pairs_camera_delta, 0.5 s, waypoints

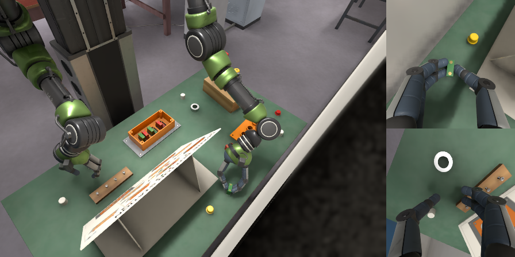R -354 143 738, -6 61 79, 100 0 7, 40, tips 0 -29 145, 12 28 146, -12 28 146. L 127 200 771, -20 96 17, -97 -22 10, 8, tips 0 13 145, 12 -13 147, -12 -13 146. Base. Camera 1604, 6 -61 -79

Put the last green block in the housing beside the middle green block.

R: position x=-1 y=-1 z=+0 rotation rx=-0.1 ry=+0.2 rz=-0.3 grip=+1 thumb thumb_x=+0 thumb_y=-1 thumb_z=+0 index index_x=+0 index_y=+0 index_z=+0 middle middle_x=+0 middle_y=+0 middle_z=+0 | L: position x=+14 y=-39 z=-8 rotation rx=+0.4 ry=-3.1 rz=-4.2 grip=-8 thumb thumb_x=+0 thumb_y=-4 thumb_z=-1 index index_x=+0 index_y=+3 index_z=-1 middle middle_x=+0 middle_y=+3 middle_z=-1 | base forward=-1 left=-1 turn_left=+0.0
